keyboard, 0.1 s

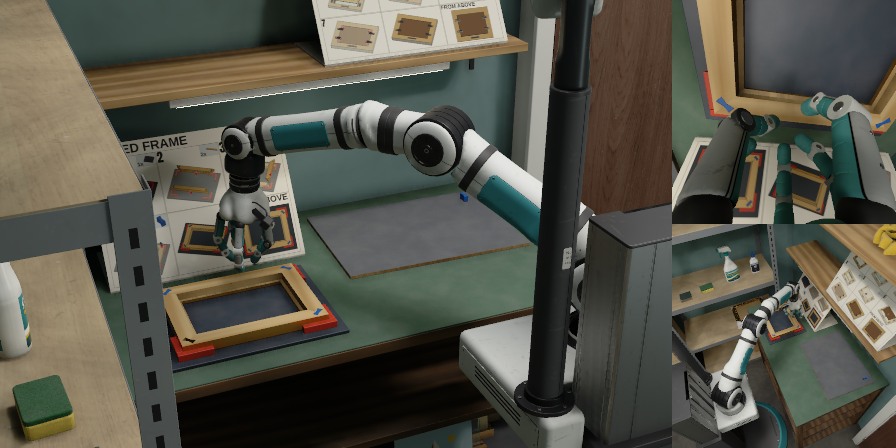R -205 899 1710, -7 100 3, -91 -8 40, 28, tips 0 -22 147, 43 -14 147, 13 18 146, -13 18 146, -43 -14 147. Base. Camera 976, -1 44 90, 100 2 0

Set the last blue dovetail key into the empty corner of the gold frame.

> d5 w2
